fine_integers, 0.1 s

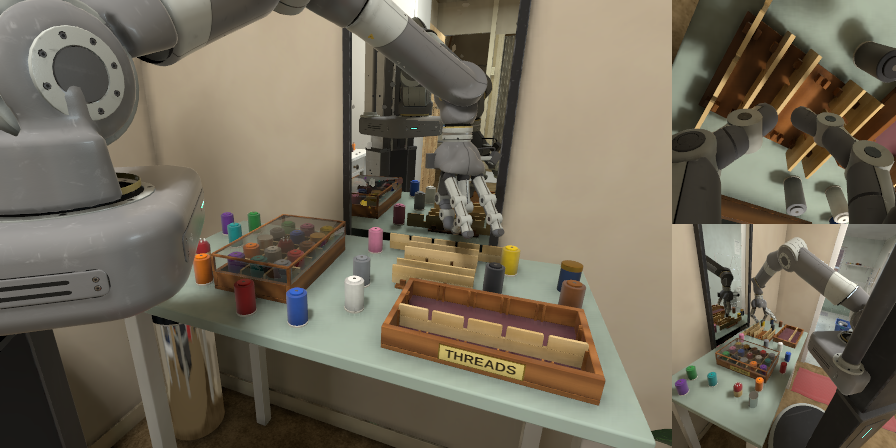R 656 302 111, -1 -9 -100, -9 -99 9, 11, tips 0 -18 175, 30 124 157, 0 16 178, -30 124 157. Base. Camera 222 -392 375, 23 92 -32, 97 -24 -1
65555,30237,11104,30484,-1391,-95,1080,0,-1781,17534,3034,12436,15681,0,1629,17760,-3034,12438,15679,0,0,0

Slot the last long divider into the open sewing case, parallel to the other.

66161,31857,10984,30301,-3647,-197,1051,0,-1797,17530,3034,12449,15668,0,1641,17756,-3034,12452,15666,-3,0,-1
